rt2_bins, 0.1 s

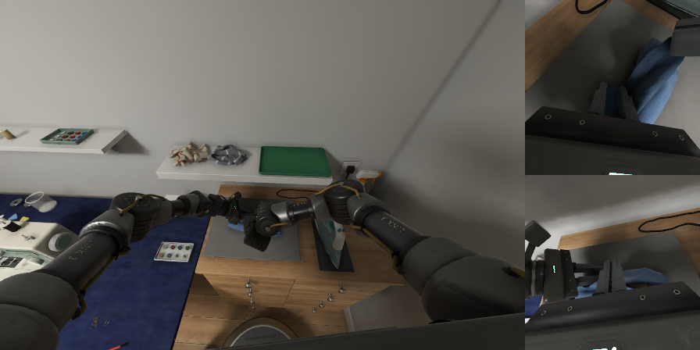R 568 -27 977, 84 -6 -54, -8 -100 0, 2. L 606 19 889, 14 -69 -71, -98 -20 -1, 21. Base. Head -5 45. Camera 131 -7 1645, 70 -6 -71, -9 -100 0

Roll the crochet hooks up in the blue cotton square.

0 128 128 128 128 128 128 248 128 128 128 128 128 128 220 128 128 128 128 128
